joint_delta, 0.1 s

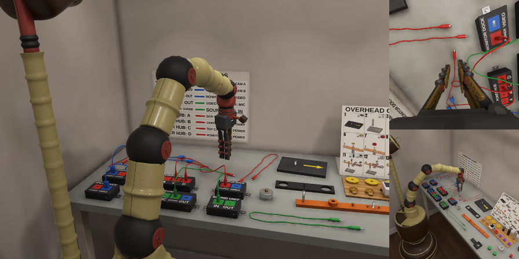R joints 2 20 15 78 0 66 -81, 673 -20 922, 1 0 -100, -98 19 0, 21. Torso joints 26. Base. Camera -564 -446 1489, 86 40 -33, 41 -91 -4

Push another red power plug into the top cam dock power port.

R503503521519500456497500
